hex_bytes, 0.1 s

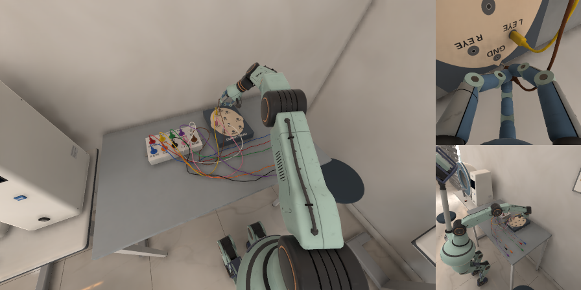R 21 540 728, -62 77 17, -74 -64 21, 1, tips 0 -2 143, 11 2 146, -11 4 146. Base. Head -22 52. Camera 629, 0 79 62, 100 0 0

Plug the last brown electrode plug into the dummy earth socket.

8007E881B84781E819FC78008008007FF8117F6800800800800800800800800
